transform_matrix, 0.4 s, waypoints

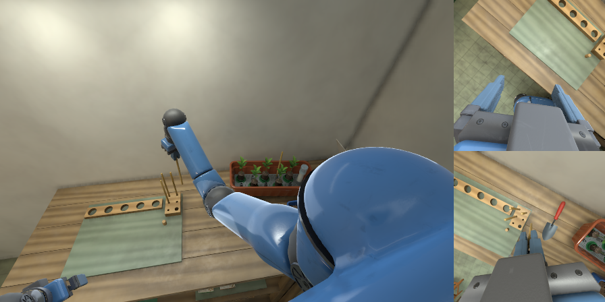R 705 -254 362, 27 3 -96, 12 -99 0, 8. L 469 221 312, 42 0 -91, 0 -100 0, 94. Base. Camera 95 -51 956, 57 -46 -68, -62 -78 0
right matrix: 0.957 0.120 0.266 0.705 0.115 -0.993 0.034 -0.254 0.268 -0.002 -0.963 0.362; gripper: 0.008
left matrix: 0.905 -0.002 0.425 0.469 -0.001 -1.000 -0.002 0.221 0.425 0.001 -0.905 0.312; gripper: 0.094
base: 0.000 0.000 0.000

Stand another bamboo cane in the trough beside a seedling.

right matrix: 0.919 -0.291 0.268 0.691 -0.280 -0.957 -0.078 -0.385 0.279 -0.003 -0.960 0.422; gripper: 0.000
left matrix: 0.905 -0.002 0.425 0.469 -0.001 -1.000 -0.001 0.221 0.425 0.001 -0.905 0.312
